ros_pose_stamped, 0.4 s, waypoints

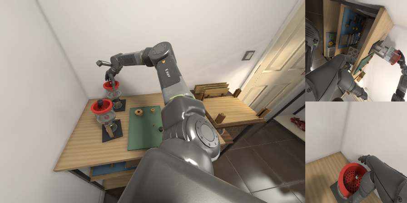R 605 -515 1091, 11 24 -97, 90 -44 0, 96, tips 15 -25 115, 21 120 117, 4 119 118, -12 119 114, -28 115 94. L 257 47 950, -4 -91 41, -30 41 86, 96, tips 15 12 123, 21 -106 124, 4 -106 125, -13 -107 122, -28 -104 102. Base. Head -63 41. Camera 30 -77 1481, 35 -68 -65, -89 -46 0
right_pose: {position: {x: 0.6051, y: -0.5150, z: 1.0906}, orientation: {x: -0.841, y: -0.524, z: -0.111, w: 0.072}}
right_gripper: {position: 0.0960}
right_thumb: {thumb_x: 0.0153, thumb_y: -0.0247, thumb_z: 0.1154}
right_index: {index_x: 0.0210, index_y: 0.1199, index_z: 0.1173}
right_middle: {middle_x: 0.0040, middle_y: 0.1191, middle_z: 0.1178}
right_ring: {ring_x: -0.0125, ring_y: 0.1194, ring_z: 0.1140}
right_little: {little_x: -0.0282, little_y: 0.1152, little_z: 0.0941}
left_pose: {position: {x: 0.2571, y: 0.0465, z: 0.9504}, orientation: {x: 0.532, y: -0.101, z: 0.116, w: 0.833}}
left_gripper: {position: 0.0960}
left_thumb: {thumb_x: 0.0150, thumb_y: 0.0120, thumb_z: 0.1231}
left_index: {index_x: 0.0211, index_y: -0.1056, index_z: 0.1242}
left_middle: {middle_x: 0.0040, middle_y: -0.1062, middle_z: 0.1253}
left_ring: {ring_x: -0.0126, ring_y: -0.1069, ring_z: 0.1215}
left_little: {little_x: -0.0281, little_y: -0.1044, little_z: 0.1022}
base: {forward: 0.0000, left: 0.0000, turn_left: 0.000}
head: {pan: -1.097, tilt: 0.707}

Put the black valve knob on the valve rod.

right_pose: {position: {x: 0.6048, y: -0.5152, z: 1.0954}, orientation: {x: -0.841, y: -0.524, z: -0.111, w: 0.072}}
right_thumb: {thumb_x: 0.0153, thumb_y: -0.0246, thumb_z: 0.1154}
right_index: {index_x: 0.0213, index_y: 0.1180, index_z: 0.1165}
right_middle: {middle_x: 0.0041, middle_y: 0.1187, middle_z: 0.1185}
right_ring: {ring_x: -0.0124, ring_y: 0.1199, ring_z: 0.1143}
right_little: {little_x: -0.0284, little_y: 0.1164, little_z: 0.0934}
left_pose: {position: {x: 0.2572, y: 0.0464, z: 0.9503}, orientation: {x: 0.531, y: -0.101, z: 0.116, w: 0.833}}
